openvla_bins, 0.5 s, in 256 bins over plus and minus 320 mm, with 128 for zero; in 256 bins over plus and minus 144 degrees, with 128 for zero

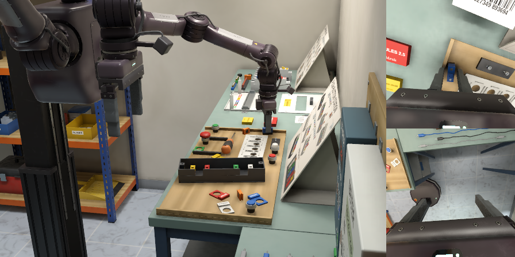R -128 -19 936, 4 93 35, -24 35 -90, 110. L 286 -3 1887, 4 94 35, 1 35 -94, 29. Base. Camera 711, -4 -93 -35

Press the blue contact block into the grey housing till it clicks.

128 128 128 128 128 128 255 128 128 128 128 128 128 0 128 128 128
